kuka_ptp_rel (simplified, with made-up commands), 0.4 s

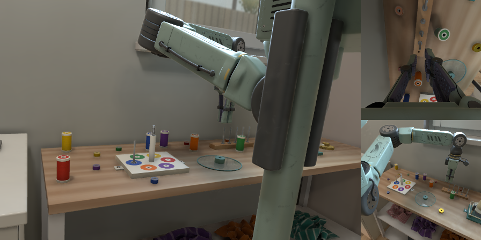R joints -27 110 89 98 70 89 10, 689 -208 114, -1 1 -100, -99 -15 1, 17. Torso joints 618. Base. Camera -125 406 280, 87 -47 -18, -46 -88 9

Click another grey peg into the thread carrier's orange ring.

PTP_REL {A1 0.99, A2 -0.52, A3 0.93, A4 -0.39, A5 0.57, A6 -0.65, A7 -1.23}
